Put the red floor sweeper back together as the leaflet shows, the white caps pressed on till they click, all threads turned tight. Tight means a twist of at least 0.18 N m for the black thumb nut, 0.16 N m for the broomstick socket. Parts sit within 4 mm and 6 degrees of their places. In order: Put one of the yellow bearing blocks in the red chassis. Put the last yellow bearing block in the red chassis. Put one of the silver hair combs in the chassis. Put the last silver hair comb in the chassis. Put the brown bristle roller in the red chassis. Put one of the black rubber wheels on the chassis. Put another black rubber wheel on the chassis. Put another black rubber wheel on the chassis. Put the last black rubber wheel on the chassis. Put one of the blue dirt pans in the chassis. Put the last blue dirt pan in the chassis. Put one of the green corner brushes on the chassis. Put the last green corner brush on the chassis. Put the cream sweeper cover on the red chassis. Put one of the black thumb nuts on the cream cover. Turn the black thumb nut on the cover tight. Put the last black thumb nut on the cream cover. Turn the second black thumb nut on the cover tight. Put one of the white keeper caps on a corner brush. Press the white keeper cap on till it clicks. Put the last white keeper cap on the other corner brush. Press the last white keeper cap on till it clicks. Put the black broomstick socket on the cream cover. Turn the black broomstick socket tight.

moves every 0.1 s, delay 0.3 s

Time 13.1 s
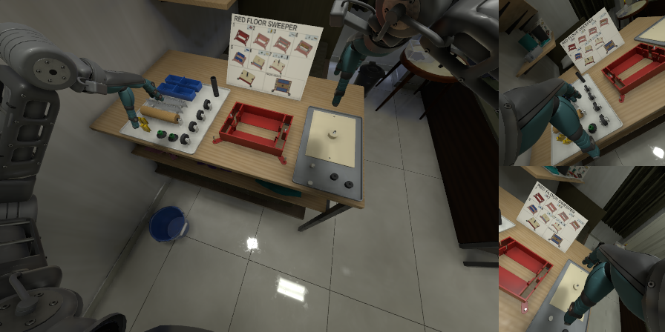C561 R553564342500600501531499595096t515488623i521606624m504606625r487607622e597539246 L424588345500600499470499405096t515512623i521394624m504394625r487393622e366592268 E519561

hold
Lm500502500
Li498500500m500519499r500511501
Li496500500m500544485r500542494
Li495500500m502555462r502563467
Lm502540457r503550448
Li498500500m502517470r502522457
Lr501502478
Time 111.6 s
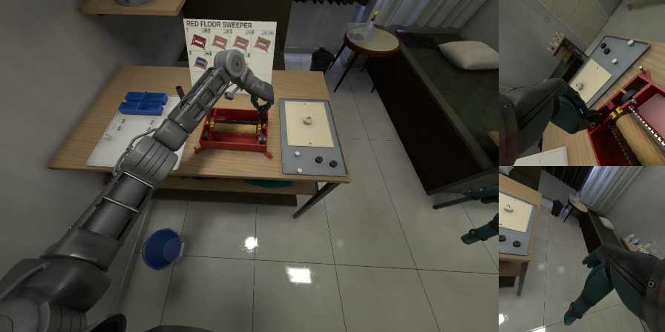C561 R624592268500600500558500581096t515488623i521606624m504606625r487607622e632567163 L520623382503596529400500509010t515466625i523441625m506442626r490457556e445591301 E519561

hold
hold
L500500500
L500501501
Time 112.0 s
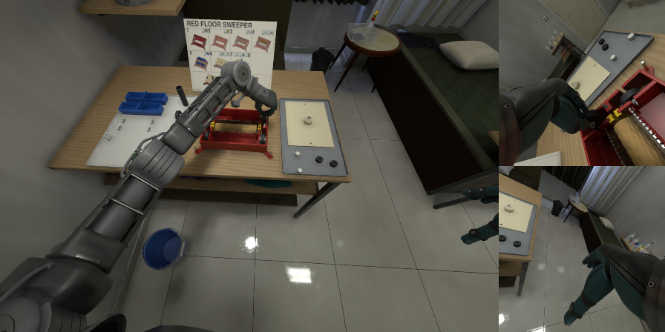C561 R624592268500600500558500581096t515488623i521606624m504606625r487607622e632567163 L520627383503596529400500509010t514466625i524441626m506442626r490457556e446593301 E519561

L499503502
L499503502500501500500
L499504500
L500503500
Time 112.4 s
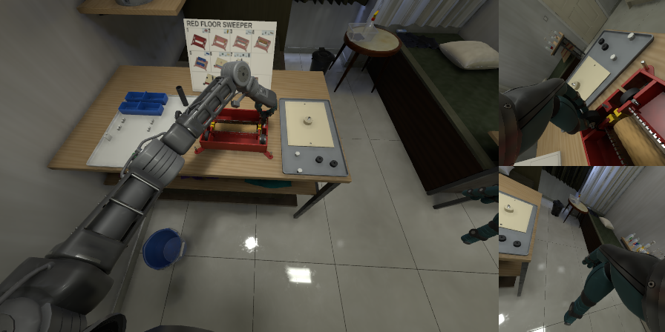C561 R624592268500600500558500581096t515488623i521606624m504606625r487607622e632567163 L520628383503596529400500509010t514466624i524441626m506442626r490457556e446593301 E519561

L500504500
L500503500
L500504500
L500504500
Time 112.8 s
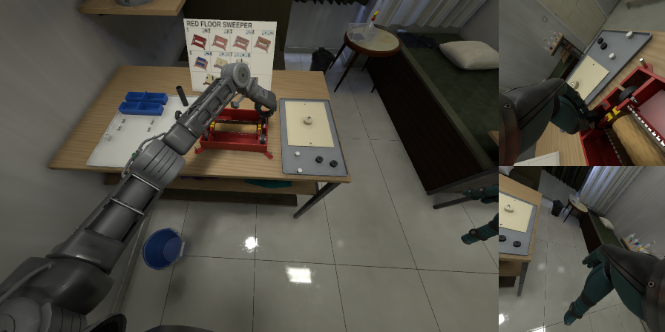C561 R624592268500600500558500581096t515488623i521606624m504606625r487607622e632567163 L520629383503596529401500510010t514466624i524441626m506442626r490457556e446593301 E519561

L500504500
L500505500
L500506500
L500506500
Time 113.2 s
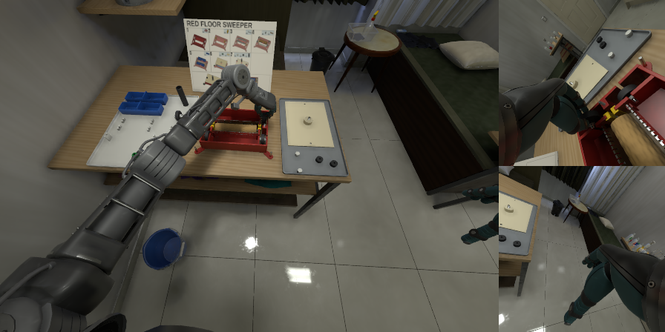C561 R624592268500600500558500581096t515488623i521606624m504606625r487607622e632567163 L520631383503596529401500510010t514466624i524441626m506442626r490457556e446594300 E519561

L500505500
L500503500
hold
Lt501491498
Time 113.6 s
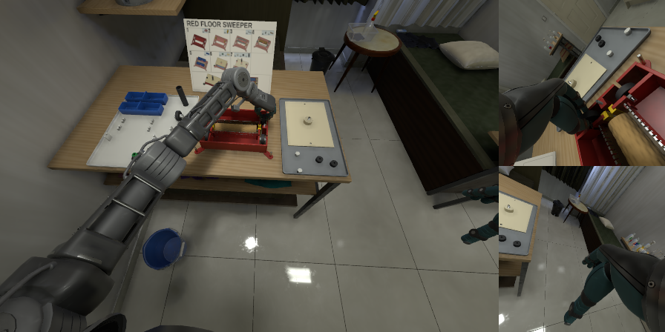C561 R624592268500600500558500581096t515488623i521606624m504606625r487607622e632567163 L520633383503596529401500510010t514466624i524441626m506442626r490457556e447594300 E519561

hold
hold
Lt500496499i500501500m500502499
Lt500501500i500499500m500499500
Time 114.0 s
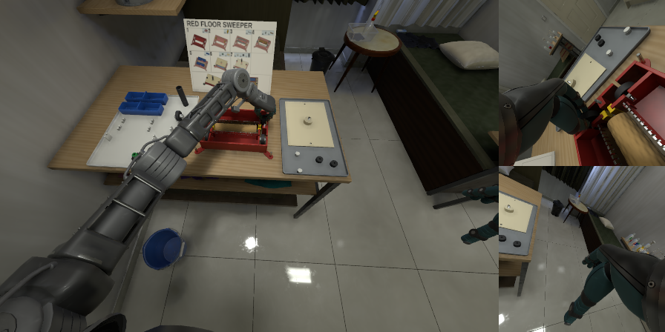C561 R624592268500600500558500581096t515488623i521606624m504606625r487607622e632567163 L520633383503596529401500510010t514467625i524442625m506442626r490457556e447595300 E519561

Lt500502500i500497500m500497500
Lt500504500i500495500m500495500
Lt500505499i500492500m500493499r500501503
Lt501504500i500491501m500496500r500501505
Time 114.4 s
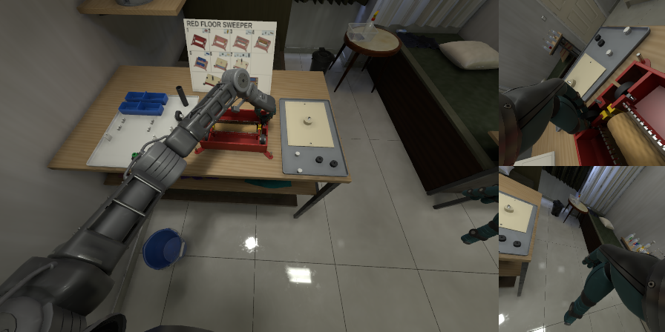C561 R624592268500600500558500581096t515488623i521606624m504606625r487607622e632567163 L520633383503596529401500510013t514469625i524442625m506440626r490457556e447595300 E519561

Lt501501500i500491501m500498500r500501505
Li501491501r500501506
L502493500i501491502r500501505
L502483500i501491502r500501504
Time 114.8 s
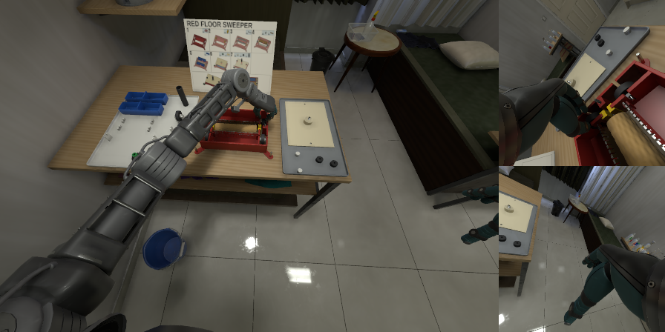C561 R624592268500600500558500581096t515488623i521606624m504606625r487607622e632567163 L520633383503596529401500510021t514473624i523439624m506434626r490458560e446595300 E519561

L501470500i501497501
L499463501i500503500
L499464501i500505500
L500472500
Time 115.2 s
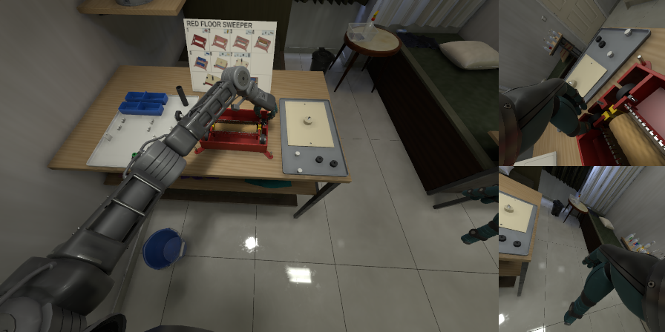C561 R624591268500600500558500581096t515488623i521606624m504606625r487607622e632567163 L520627383503596529401500510025t515472625i524430626m506434626r490460566e446592301 E519561

L501483500
L500493500
hold
hold
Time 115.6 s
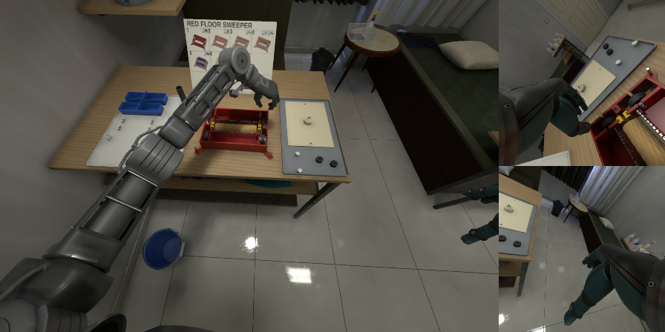C561 R624592268500600500558500581096t515488623i521606624m504606625r487607622e632567163 L520616383503596529401500510023t515472625i524434626m506434626r490460566e447587302 E519561

hold
B499503497
B497512490
B494524480
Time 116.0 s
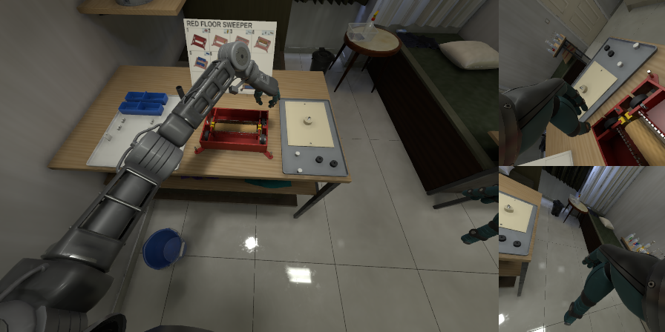C561 R624591268500600500558500581096t515488623i521606624m504606625r487607622e632567163 L520615383503596529401500510023t515472625i524435626m506434626r490460566e447587302 E519561

B490536470
B485546462
B482554455
B478560450
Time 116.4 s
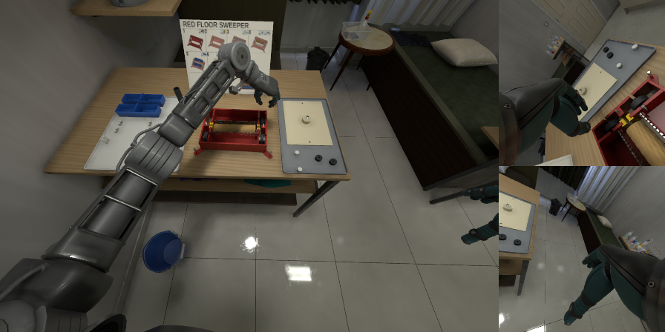C562 R619590267500600500560500580096t515488623i521606624m504606625r487607622e624566161 L517614384504596529401500512023t515472625i524435626m506434626r490460566e442586305 E519561

B475563446
B472563445
B470560446
B469556449
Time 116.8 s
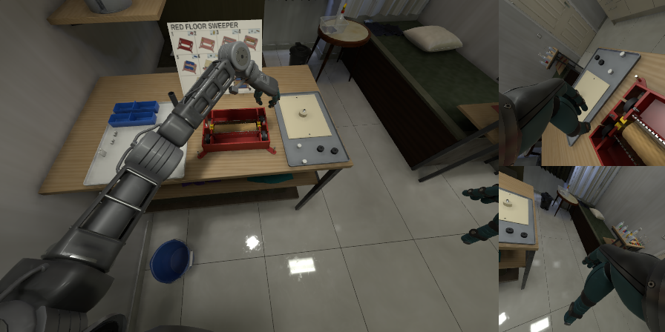C562 R615591265500600500560500580096t515488623i521606624m504606625r487607622e620567159 L513615382503596529401500512023t515472625i524435626m506434626r490460566e438587302 E519561

B470550454
B472542460
B477533467
B483524476
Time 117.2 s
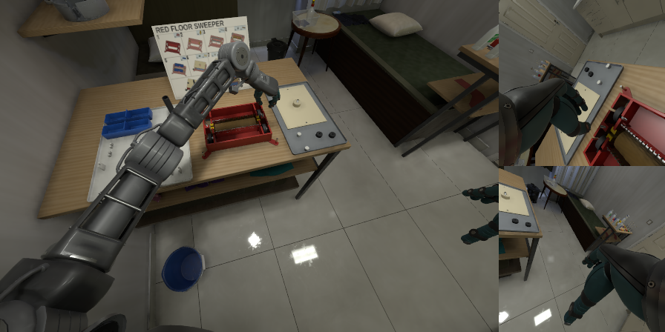C562 R617592260500600500562500578096t515488623i521606624m504606625r487607622e623567157 L518616379504596529401500515023t515472625i524435626m506434626r490460566e442587302 E519561

B489513486
hold
hold
L502499501
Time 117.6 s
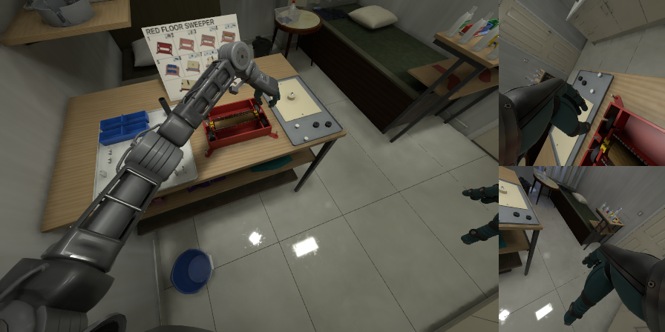C561 R618591269500600500559500581096t515488623i521606624m504606625r487607622e625567163 L515615385503596529401500511023t515472625i524435626m506434626r490460566e441587304 E519561

hold
hold
hold
hold
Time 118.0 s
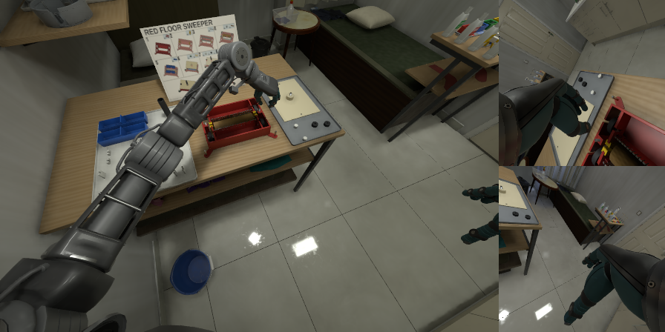C561 R620592268500600500559500581096t515488623i521606624m504606625r487607622e627567163 L517615384503596529401500511023t515472625i524435626m506434626r490460566e443587303 E519561

hold
hold
L489501499499499500500t500503500i500497500m500497500
L476502498498497500500
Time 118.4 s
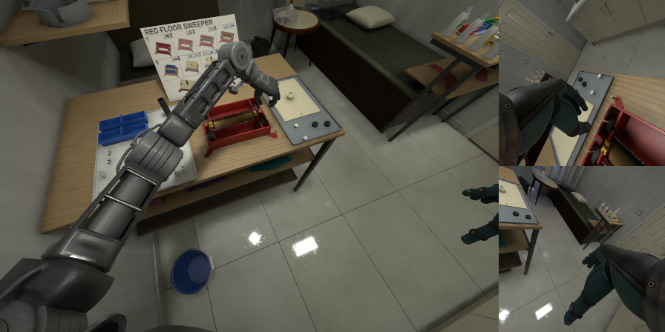C561 R620592268500600500559500581096t515488623i521606624m504606625r487607622e627567163 L517615384503596529401500511023t515472625i524435626m506434626r490460566e443587303 E519561

L461503498497495500500
L452504497496494499500
L444505496495494499500
L440505496495493499500
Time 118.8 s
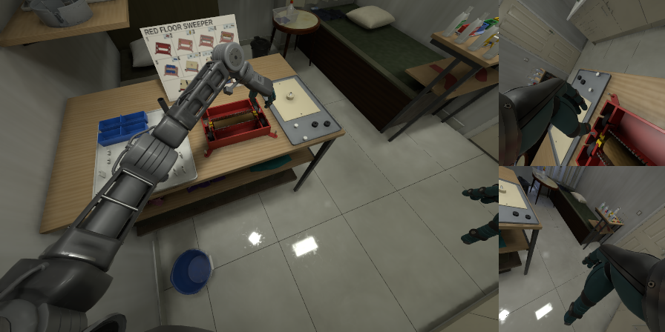C561 R620592268500600500559500581096t515488623i521606624m504606625r487607622e627567163 L508616383502596527400500507028t515475625i524432626m506432626r490460566e435591303 E519561

L439505496495492500500
L438506496494493500500
L438505496494493500500
L438505497495493499500
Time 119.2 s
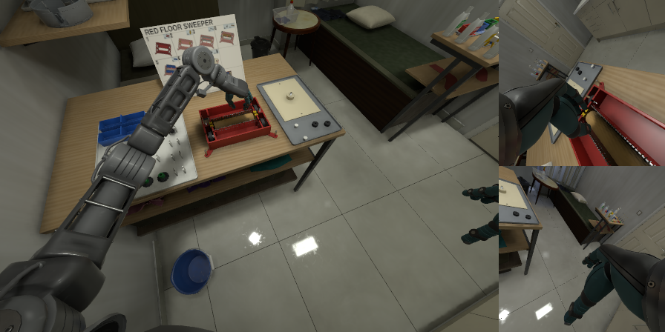C561 R620592268500600500559500581096t515488623i521606624m504606625r487607622e627567163 L481618381501598520400502495028t515475625i524432626m506431626r490460566e417597300 E519561

L439505497495492499500e463500486
L439506496494492500500
L438505496494493500500
L439505496495493500500
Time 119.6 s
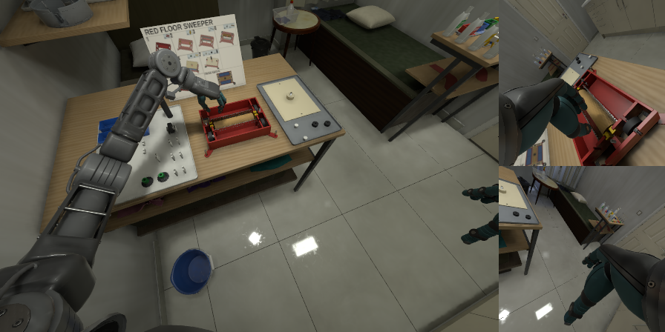C561 R620592268500600500559500581096t515488623i521606624m504606625r487607622e627567163 L456620380500599512401502484028t515475625i524432626m506431626r490460566e402599295 E519561

L439506496495492500500
L439508497495492500500
L445511497495493499500
L454514497496495500500
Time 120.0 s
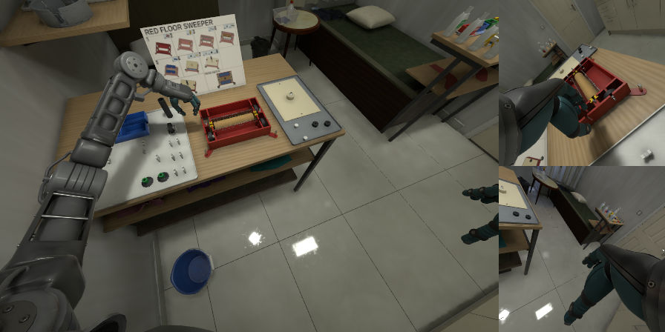C561 R620592268500600500559500581096t515488623i521606624m504606625r487607622e627567163 L433622378499600506403501475029t515475625i524432626m506431626r490460566e390597289 E519561

L470517498498497500500
L484518499499498500500
L495512500
L499505500
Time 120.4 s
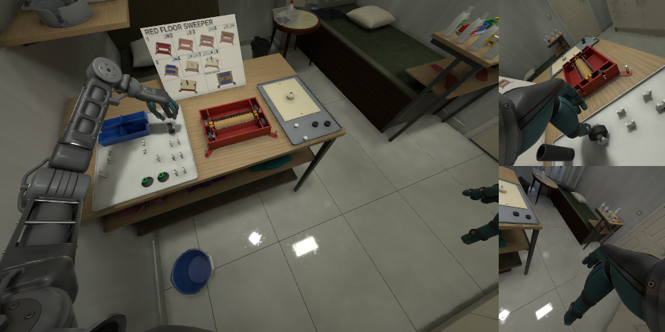C561 R620592268500600500559500581096t515488623i521606624m504606625r487607622e627567163 L414628377500600501405500468029t515475625i524432626m506431626r490460566e384597285 E519561

R500500500
hold
hold
L500504500
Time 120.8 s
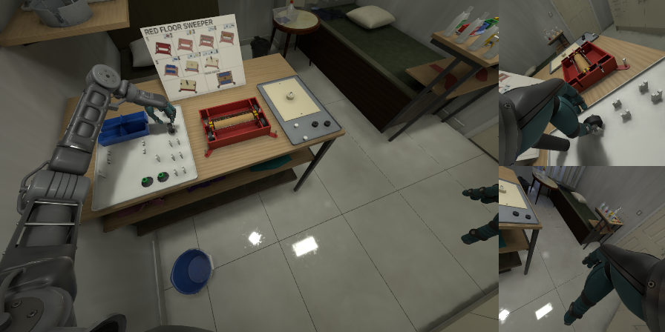C561 R620592268500600500559500581096t515488623i521606624m504606625r487607622e627567163 L413631377500600500406500467029t515475625i524432626m506431626r490460566e384597284 E519561

L500508500
L500512500
L500513500
L500511500
L500508500
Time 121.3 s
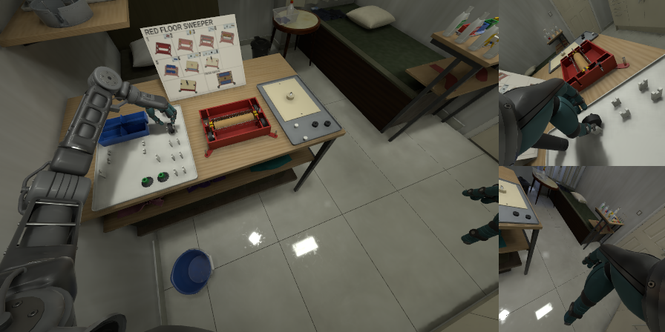C561 R620592268500600500559500581096t515488623i521606624m504606625r487607622e627567163 L413634377500600500406500467029t515475625i524432626m506431626r490460566e384598284 E519561

L500504500
hold
hold
Lt500493500i500507500m500506500
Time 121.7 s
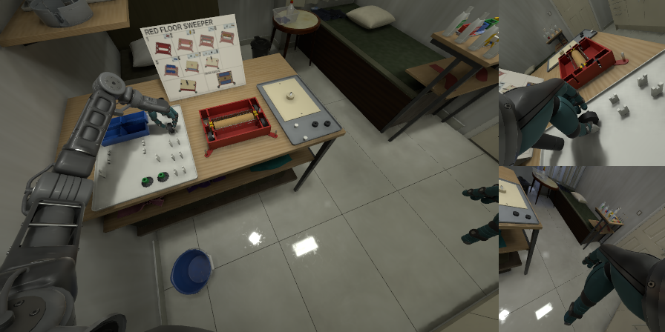C561 R620592268500600500559500581096t515488623i521606624m504606625r487607622e627567163 L413637377500600500406500467029t515475625i524432626m506431626r490460566e384600284 E519561

hold
Lt500494500i500507500m500506500
Lt500495500i500507500m500506500
Lt500495500i500507500m500506500
Lt500495499i500504499m500506499
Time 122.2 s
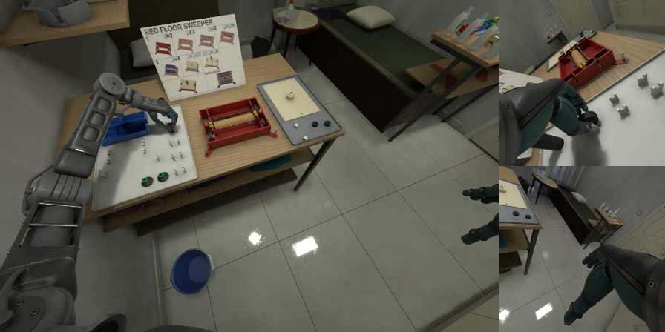C561 R620592268500600500559500581096t515488623i521606624m504606625r487607622e627567163 L413637377500600500406500467017t515469625i524438626m506437626r490460566e384600284 E519561

Lt500496499i499504499m500502499
Lt501492497i498506498m500503498r500500499
Lt501489497i498507498m500504498r500500497
Lt501490497
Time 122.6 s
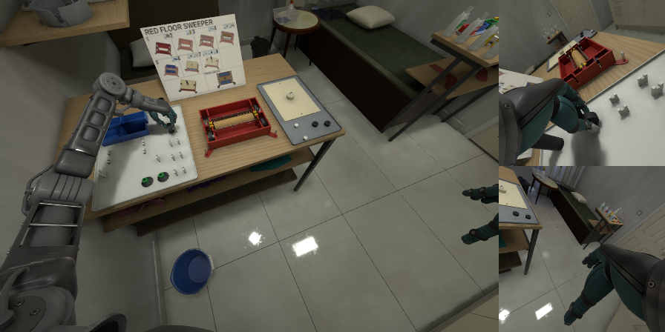C561 R620592268500600500559500581096t515488623i521606624m504606625r487607622e627567163 L413637377500600500406500467011t515467625i525442626m506441626r490460566e384600284 E519561

Lr500500497
Lr500500497
hold
Lm499504498r500500497
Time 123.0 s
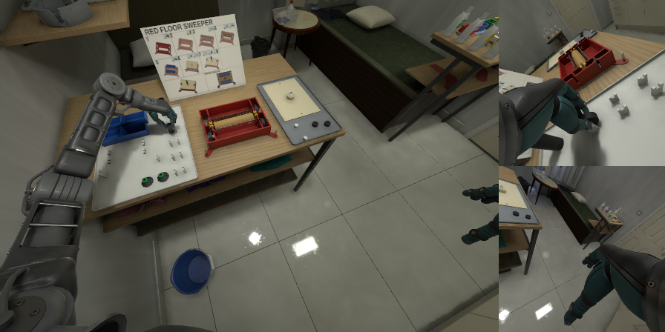C561 R620592268500600500559500581096t515488623i521606624m504606625r487607622e627567163 L413637377500600500406500467010t515467625i524442626m507441626r490460563e384600284 E519561

hold
L500500501r500499497
hold
hold
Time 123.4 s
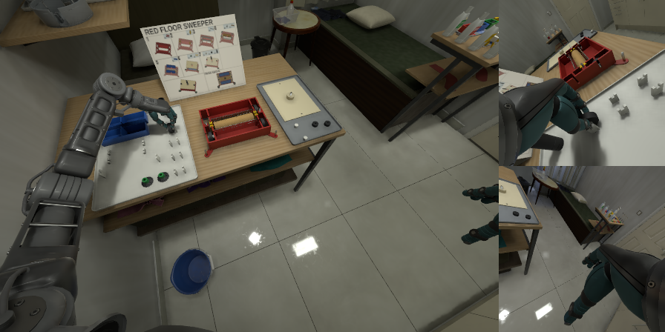C561 R620592268500600500559500581096t515488623i521606624m504606625r487607622e627567163 L413637377500600500406500467010t515466625i524442626m506441626r490460559e384600284 E519561

Lr500499499
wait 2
L499490500r499499499
L500479501
L501467502
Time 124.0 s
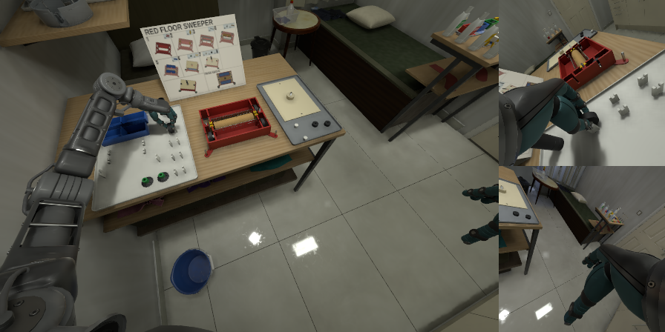C561 R620592268500600500559500581096t515488623i521606624m504606625r487607622e627567163 L413637377500600500406500467010t515467625i524442626m506441625r490458557e385600284 E519561

L506461502
L519459505e507485512
L534464509e516487518
L547478514500501500500e525492520
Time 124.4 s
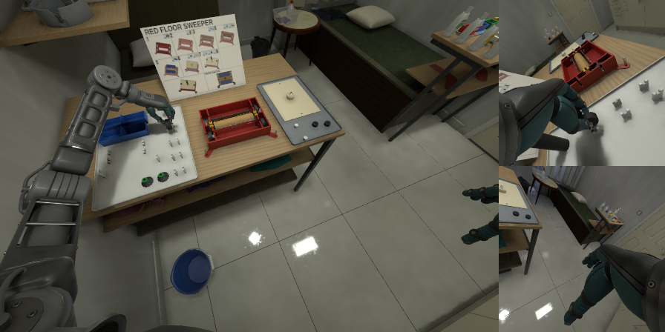C561 R620592268500600500559500581096t515488623i521606624m504606625r487607622e627567163 L413628377500600500406500467010t514467625i524442626m506441625r489457556e384596286 E519561

L553492515e529496520
L555504515500501500500
L552510515500501500500
L544517513
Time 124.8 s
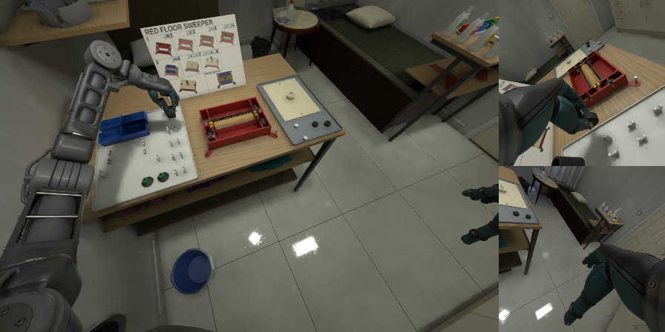C561 R620592268500600500559500581096t515488623i521606624m504606625r487607622e627567163 L428616381500600500405500468010t514467625i524442626m506441625r489457556e393592293 E519561

L534521510
L519522505
L508519502
L501512501
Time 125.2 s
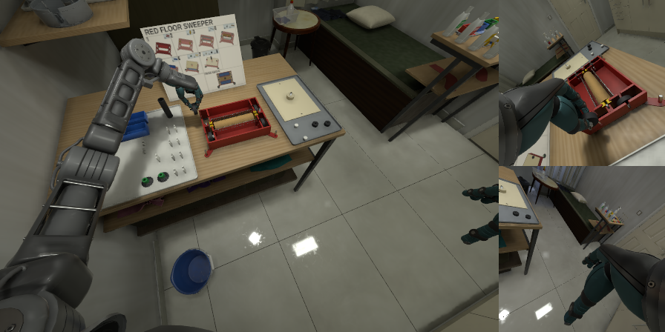C561 R621592268500600500559500581096t515488623i521606624m504606625r487607622e627567163 L449622387500600500405500469010t514467625i524442626m506441625r489457556e406593298 E519561

L501504500500501499500
L500500500
hold
hold
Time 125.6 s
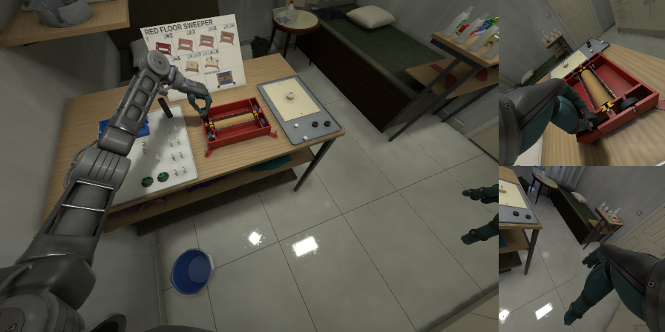C561 R620592268500600500559500581096t515488623i521606624m504606625r487607622e627567163 L451627388500600500405500469010t514467625i524442626m506441625r489457556e407595298 E519561

L500501499
L501502498500499500500
L501502497
L500502497500499500500
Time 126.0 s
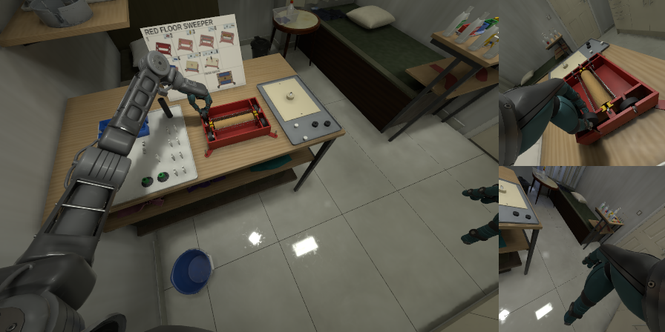C561 R620592268500600500559500581096t515488623i521606624m504606625r487607622e627567163 L452627388501600500405500469010t514467625i524442626m506441625r489457556e407595298 E519561

L500503499500499500500
L500503500
L500503500
L500503500
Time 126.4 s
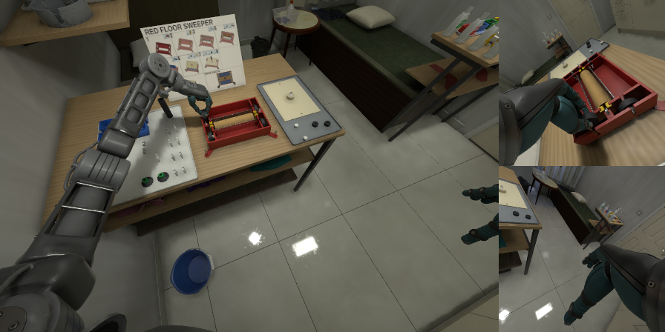C561 R620592268500600500559500581096t515488623i521606624m504606625r487607622e627567163 L452628387501600500405500468010t514467625i524442626m506441625r489457556e406596297 E519561

L500504500
L500504500
L500504500
L500504500
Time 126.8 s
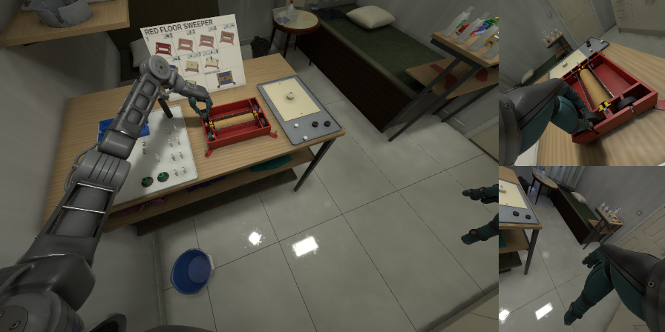C561 R620592268500600500559500581096t515488623i521606624m504606625r487607622e627567163 L452630387501600500405500468010t514467625i524442626m506441625r489457556e406597297 E519561

L500505500
L500506500
L500506500
L500505500
